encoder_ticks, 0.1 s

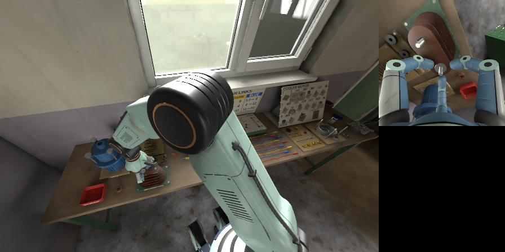R joints -32 26 103 -9 42 -70, 395 263 826, 0 0 -100, -32 95 0, 35, tips 0 -26 132, 22 13 132, -22 13 132. Torso joints 177. Base. Head -26 46. Camera 51 175 1428, 63 -30 -72, -44 -90 0
1681,2340,3219,1951,2528,1249,35,0,-26,132,22,13,132,-22,13,132,177,0,0,2048,1754,2569

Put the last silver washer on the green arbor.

1682,2333,3215,1953,2539,1245,35,0,-26,132,22,13,132,-22,13,132,177,0,0,2048,1754,2569
